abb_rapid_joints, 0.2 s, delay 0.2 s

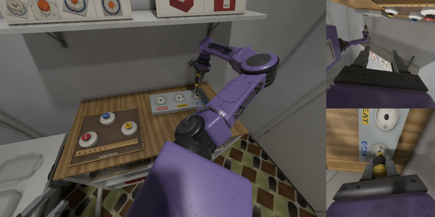R joints 48 127 109 77 -34 -96 101, 170 -758 208, 0 -1 -100, 87 -50 1, 30. L joints 79 74 76 122 14 -47 -103, 396 82 194, 0 -100 -6, 100 0 0, 60. Torso joints 803. Base. Head -62 49. Camera 85 -68 646, 30 -58 -75, -89 -46 0
T_ROB_R: MoveAbsJ [47.7,126.9,109.5,77.3,-33.9,-95.9,101.5], vmax, fine, tool0;
T_ROB_R: g_MoveTo 30.1;
T_ROB_L: MoveAbsJ [79.5,73.5,75.8,121.8,14.1,-47.4,-102.7], vmax, fine, tool0;
T_ROB_L: g_MoveTo 60.4;
Set_torso [803.1];
Set_base [0.0,0.0,0.0];
Set_head [-62.5,49.1];

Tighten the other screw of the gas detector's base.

T_ROB_R: MoveAbsJ [39.8,127.6,110.2,76.4,-29.2,-91.8,130.9], vmax, fine, tool0;
T_ROB_R: g_MoveTo 20.5;
T_ROB_L: MoveAbsJ [79.5,73.4,75.8,121.8,14.0,-47.2,-102.7], vmax, fine, tool0;
